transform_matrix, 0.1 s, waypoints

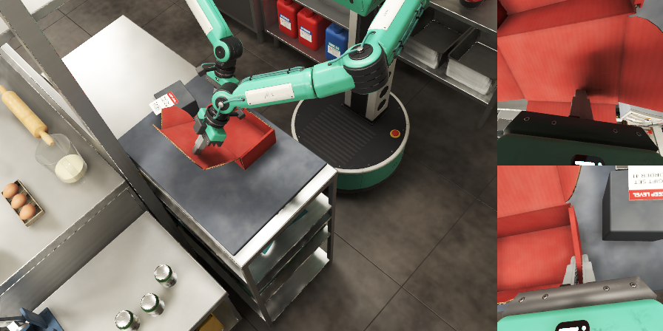R 628 -96 948, 47 0 -88, 0 -100 0, 9. L 821 56 1043, 60 -21 -77, 34 94 2, 0. Base. Camera 1108 805 2161, -27 -45 -85, -71 69 -14
right matrix: 0.882 0.001 0.472 0.628 -0.001 -1.000 0.003 -0.096 0.472 -0.004 -0.882 0.948; gripper: 0.009
left matrix: -0.721 0.343 0.603 0.821 0.274 0.939 -0.206 0.056 -0.637 0.016 -0.771 1.043; gripper: 0.000
base: 0.000 0.000 0.000

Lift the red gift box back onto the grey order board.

right matrix: 0.882 0.012 0.472 0.629 0.008 -1.000 0.010 -0.096 0.472 -0.005 -0.882 0.947; gripper: 0.007
left matrix: -0.731 0.339 0.592 0.824 0.273 0.941 -0.201 0.055 -0.626 0.015 -0.780 1.040
base: 0.001 -0.001 0.000
